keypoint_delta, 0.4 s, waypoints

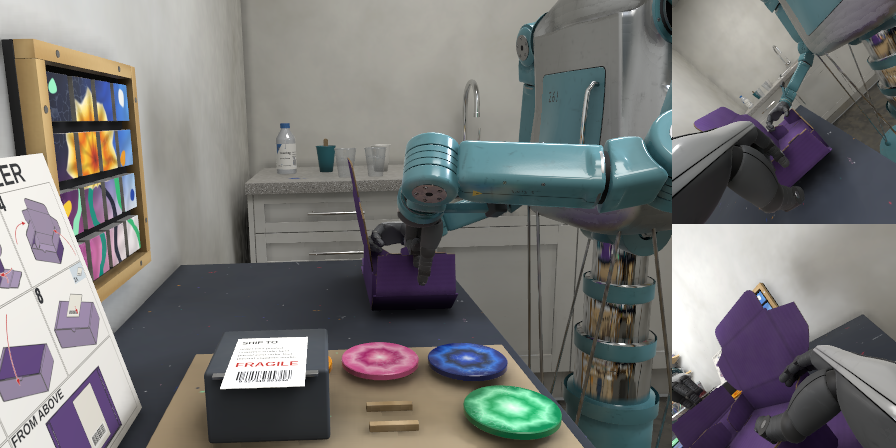R 120 258 1106, 2 16 -99, -99 -11 -4, 57, tips 21 13 124, 21 83 125, 8 86 125. L 122 224 821, -1 97 26, 2 26 -97, 19, tips 15 -24 125, 15 -71 126, 6 -44 75. Base. Camera 322, 0 18 98, 100 2 0

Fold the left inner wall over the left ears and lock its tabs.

R501510499506498501497501500t494498500i500499500m496497499 L497511543501486553502490514t504463486i506538484m500500497 B500499500
